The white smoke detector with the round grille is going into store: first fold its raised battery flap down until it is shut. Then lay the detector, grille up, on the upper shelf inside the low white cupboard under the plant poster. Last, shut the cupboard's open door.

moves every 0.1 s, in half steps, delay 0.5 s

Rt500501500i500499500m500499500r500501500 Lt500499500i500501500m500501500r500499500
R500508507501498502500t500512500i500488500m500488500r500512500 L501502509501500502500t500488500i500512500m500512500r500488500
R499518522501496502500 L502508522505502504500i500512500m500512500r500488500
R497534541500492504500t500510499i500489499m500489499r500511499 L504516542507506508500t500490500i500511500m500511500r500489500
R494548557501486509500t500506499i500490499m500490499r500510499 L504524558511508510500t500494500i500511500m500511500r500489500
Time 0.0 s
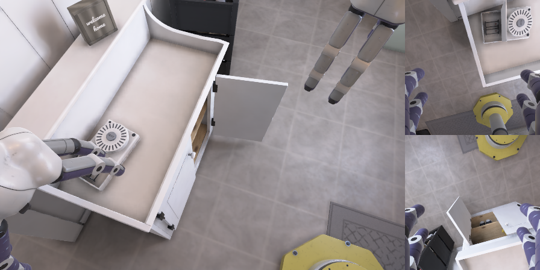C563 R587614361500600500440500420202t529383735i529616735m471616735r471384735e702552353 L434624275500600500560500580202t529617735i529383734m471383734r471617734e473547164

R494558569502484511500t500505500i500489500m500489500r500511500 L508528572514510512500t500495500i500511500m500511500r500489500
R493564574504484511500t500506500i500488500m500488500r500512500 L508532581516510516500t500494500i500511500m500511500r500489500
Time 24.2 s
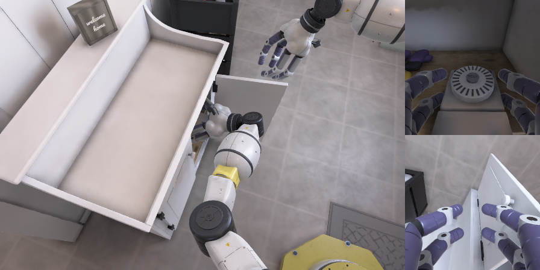C563 R574717444460591496509500400039t529468734i529532734m471532734r471467734e703630378 L477757404414539534537501593109t529568734i529433734m471426734r471574734e509686272

L467512515
L487516505
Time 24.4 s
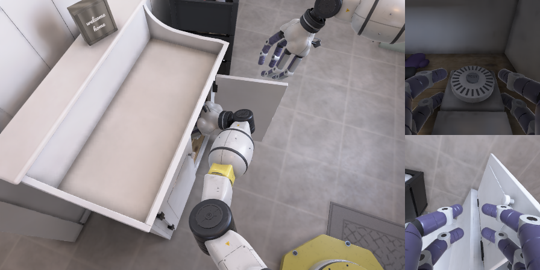C563 R574717444460591496509500400039t529468734i529532734m471532734r471467734e703630378 L468758407414539534537501593109t529568734i529433734m471426734r471574734e509685273

L496512500
hold
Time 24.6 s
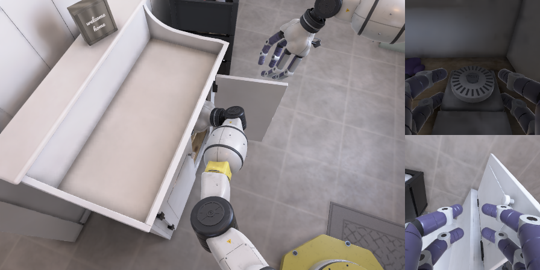C563 R574717444460591496509500400039t529468734i529532734m471532734r471467734e703630378 L460758411414539534537501593109t529568734i529433734m471426734r471574734e510683275

hold
hold
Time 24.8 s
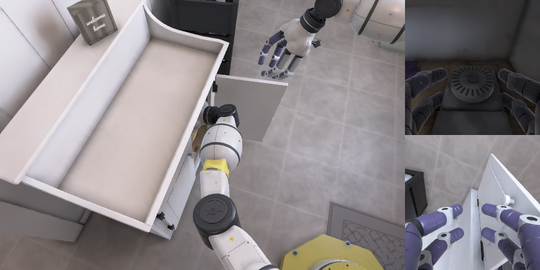C563 R574717444460591496509500400039t529468734i529532734m471532734r471467734e703630378 L452759414414539534537501593109t529568734i529433734m471426734r471574734e513683277

L500502500t500514500i500486500m500543495r500456495
Lt500519500i500481500m500536498r500463498
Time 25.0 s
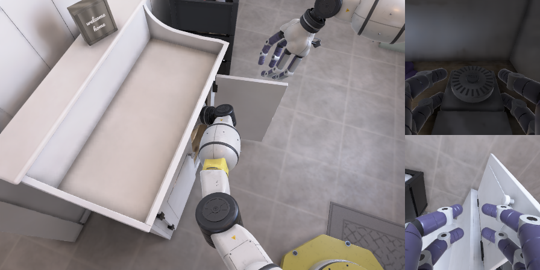C563 R574717444460591496509500400039t529468734i529532734m471532734r471467734e703630378 L451761414415539534538500593109t529568734i529433734m471426734r471574734e513683277

Li500483500m500534499r500465499
Lm500532499r500468499
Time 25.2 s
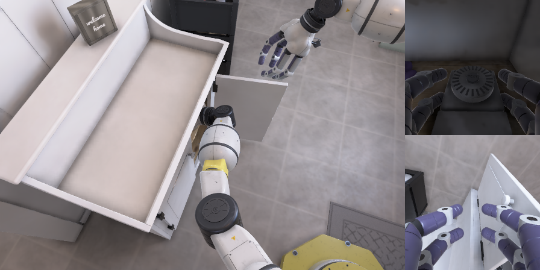C563 R574717444460591496509500400039t529468734i529532734m471532734r471467734e703630378 L451761414415539535538500592109t529568734i529433734m471426734r471574734e513683276

Lm500530499r500470499
Lm500528499r500473499
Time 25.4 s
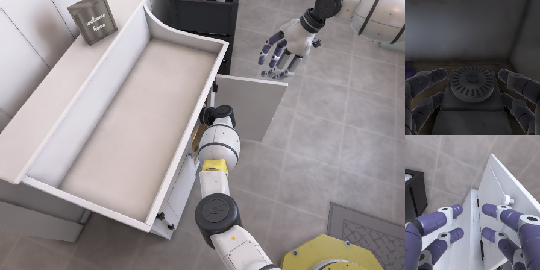C563 R574717444460591496509500400039t529468734i529532734m471532734r471467734e703630378 L451761414415539535538500592110t529568734i529432734m471426734r471574734e513683276

Lm500526500r500475499
Lm500523500r500478500
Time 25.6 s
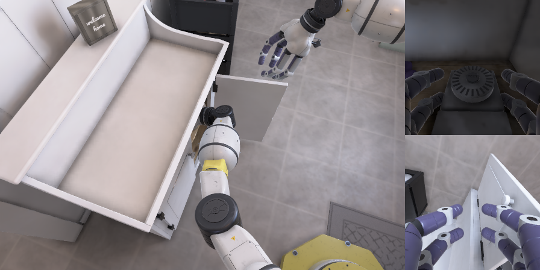C563 R574717444460591496509500400039t529468734i529532734m471532734r471467734e703630378 L451761415415539535538500592132t529580735i529422735m471426734r471574735e513683276

Lm500521500r500480500
Lm500519500r500482500
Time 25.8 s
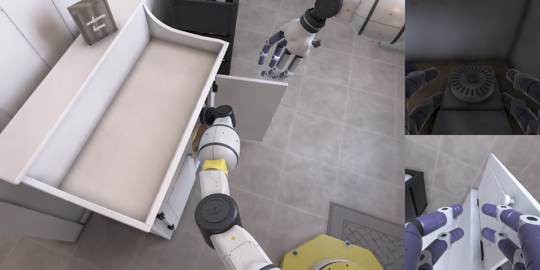C563 R574717444460591496509500400039t529468734i529532734m471532734r471467734e703630378 L451761415415539535538500592147t529587734i529414734m471425735r471574736e512683276

Lm500516500r500484500
Lm500514500r500487500
Lm500512500r500489500
Lm500509500r500491500
Lm500507500r500494500
Lm500505500r500496500
Lm500503500r500498500
Lm500501500r500499500
Lm500499500r500502500
Lm500497500r500503500
Lm500495499r500505499
Lm500493499r500507499
